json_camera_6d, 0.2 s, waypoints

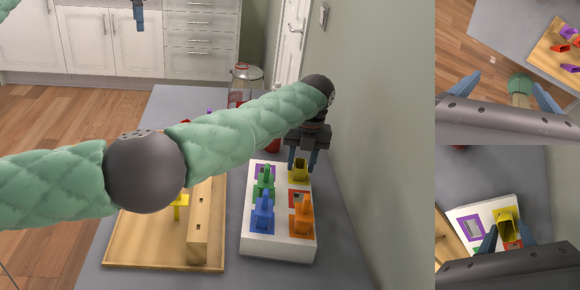R 215 55 1006, -4 83 55, 99 11 -9, 42. L -242 -379 1190, -4 83 56, 25 55 -80, 110. Camera 690, 4 -83 -56
{"right": {"position": [0.215, 0.055, 1.006], "rotation": [0.132, -0.543, 0.829, 0.990, 0.109, -0.086], "gripper": 0.042}, "left": {"position": [-0.242, -0.379, 1.190], "rotation": [0.967, -0.109, 0.231, 0.252, 0.548, -0.797], "gripper": 0.110}}

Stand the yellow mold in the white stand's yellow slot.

{"right": {"position": [0.214, 0.054, 1.006], "rotation": [0.131, -0.545, 0.828, 0.990, 0.106, -0.087], "gripper": 0.042}, "left": {"position": [-0.242, -0.379, 1.190], "rotation": [0.967, -0.110, 0.230, 0.252, 0.548, -0.798], "gripper": 0.110}}
